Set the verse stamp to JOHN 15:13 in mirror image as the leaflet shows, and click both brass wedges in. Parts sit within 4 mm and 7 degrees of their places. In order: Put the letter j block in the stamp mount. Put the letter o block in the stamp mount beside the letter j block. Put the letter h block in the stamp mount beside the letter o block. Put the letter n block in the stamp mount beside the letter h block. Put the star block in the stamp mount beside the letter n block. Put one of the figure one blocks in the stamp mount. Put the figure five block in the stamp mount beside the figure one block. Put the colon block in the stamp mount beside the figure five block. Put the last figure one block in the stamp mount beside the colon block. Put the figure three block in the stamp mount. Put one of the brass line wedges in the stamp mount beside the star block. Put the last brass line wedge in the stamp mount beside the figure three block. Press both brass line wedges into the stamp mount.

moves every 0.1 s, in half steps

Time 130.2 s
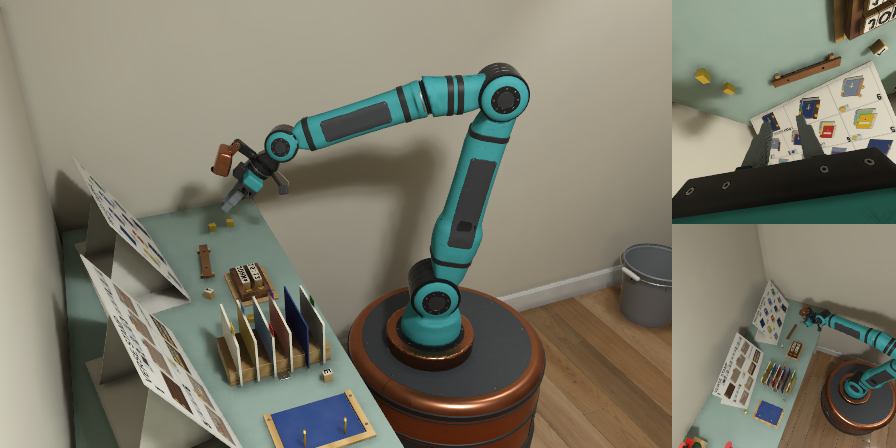C530 R425703629431573496506499400034

R469508560502566502500
R468510561502566502500
R466514563502570502500
R464518569502578502500
R461526574503586501500
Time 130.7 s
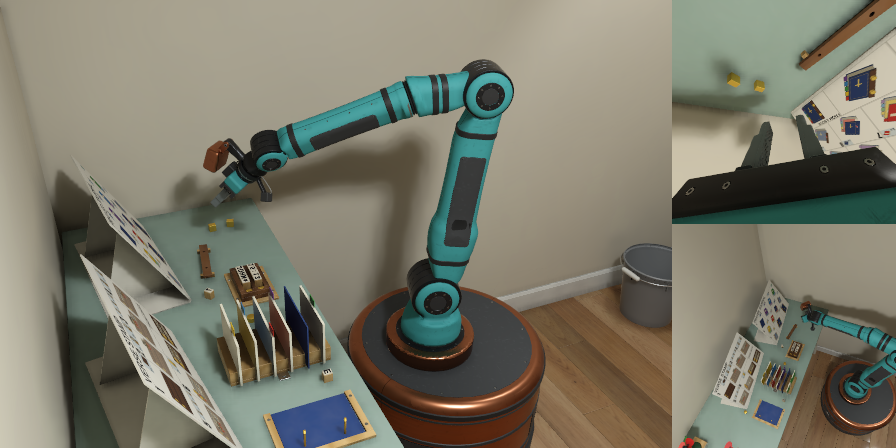C530 R419706641437572527460499408034

R460538577503594501500
R459554576503596501500
R465584568503590500500
R470606557503578500500
R481610538503554500500
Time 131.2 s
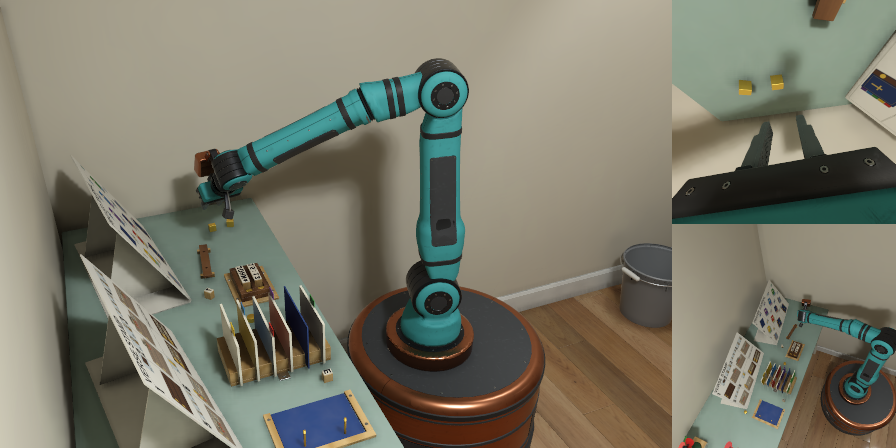C530 R411718655464572559414499449034

R490596520
R499566506
R504542502
R503520499
hold
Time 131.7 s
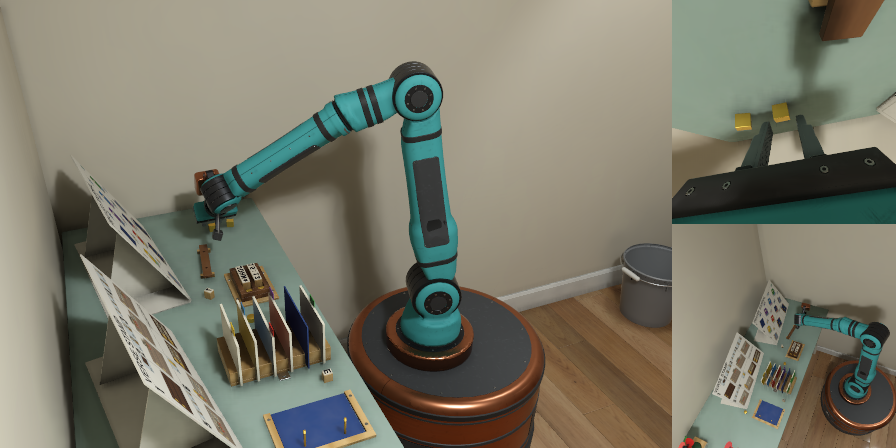C530 R410732658472572564408500460034

hold
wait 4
R502498501500502500500
R501498503500502500466
hold
hold
